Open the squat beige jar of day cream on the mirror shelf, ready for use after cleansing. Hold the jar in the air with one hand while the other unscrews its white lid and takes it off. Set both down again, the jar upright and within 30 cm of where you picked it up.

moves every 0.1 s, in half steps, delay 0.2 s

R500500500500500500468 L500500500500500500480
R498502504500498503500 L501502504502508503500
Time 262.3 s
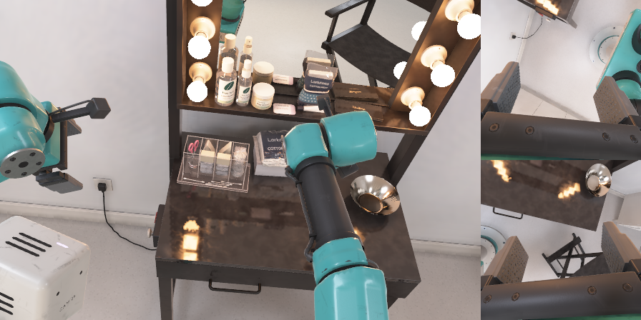C548 R567665400515584552586462536094 L445645368523591533521528406094

R494506512500494507500 L504506512505520506500
R490510523500490513500 L507510525510536513500
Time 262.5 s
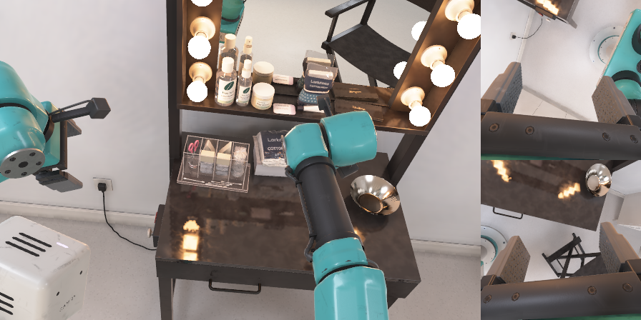C548 R567665401515584552586463536085 L445645368523591533520529406085

R484516532500484520500 L511514537516556521500
R480522540501482524500 L512518546522572526500
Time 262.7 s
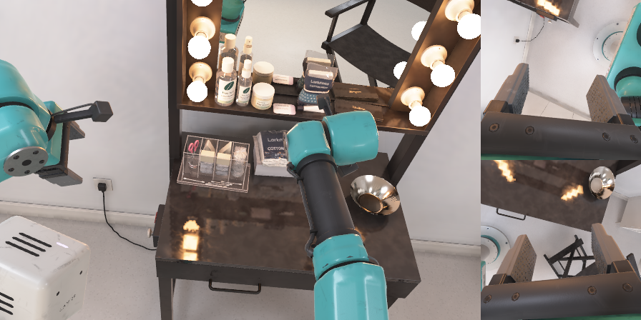C548 R566666403509585552586467539062 L446646370524591533505533406074

R478522544503480528500 L514522552526582531500
R476522548506480528500 L514524555527586532500
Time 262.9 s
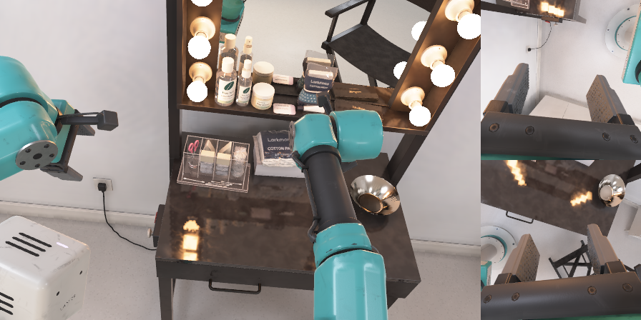C548 R563668407497585553586475545062 L447648375524591534477539411074

R476522548511480527500 L516522553525586533500
R476520548515482526500 L514522555527586532500
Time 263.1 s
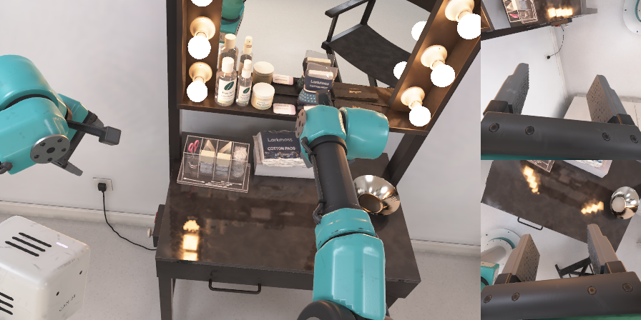C548 R562670411487584553585481550062 L448650380524591535453542423074

R479520551518484527500 L515524556528586534500
R477520553519486525500 L513522553528584534500
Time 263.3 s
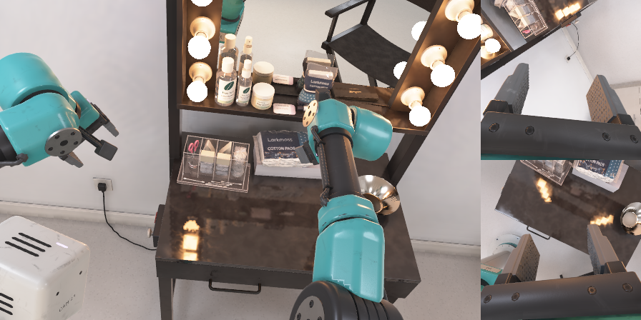C548 R559673417475579556582487555062 L450652386525590536426541446074

R477520553522488526500 L516522553529586535500
R477520553522490526500 L514522555529586535500
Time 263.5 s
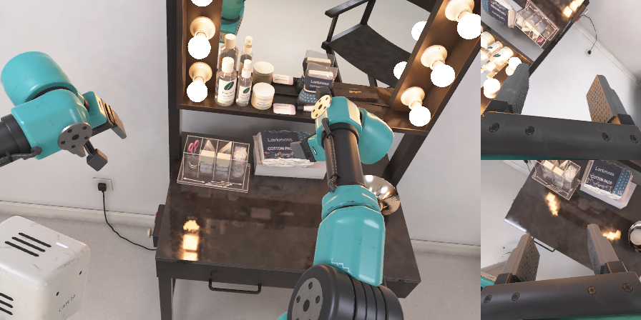C548 R557675422465572559580491559062 L452655392525589537409535477074

R478522554524494525500 L515522556529584535500
R477520555525496523500 L514522555531584537500
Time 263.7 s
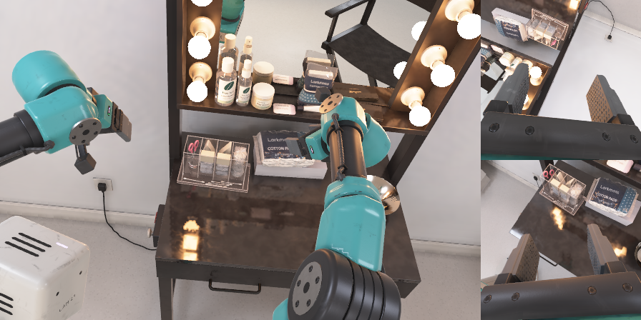C548 R554678429454561564578494562062 L454658399526588539404520520074

R478520557528500524500 L516522553534584537500
R479522559527504522500 L516522553534584537500
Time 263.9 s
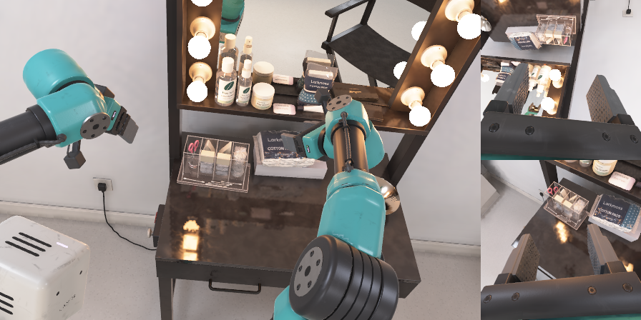C548 R552680434449553568578495562062 L455659403527588540410508543074

R479524559529506521500 L516522553532584539500
R479526561527510519500 L514522555532582539500
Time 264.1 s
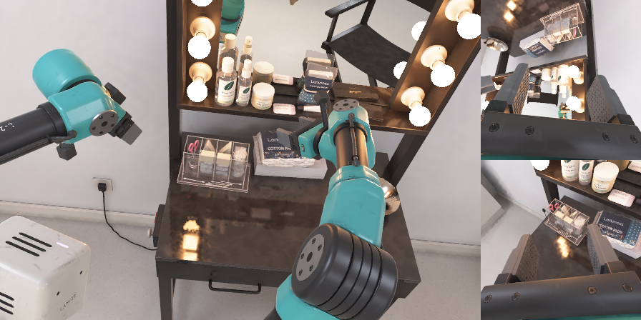C548 R549682440446541573579495562062 L457662409528586542428490569074

R480526563526514521500 L514522555535582539500
R479526564525520519500 L514520552536580541500
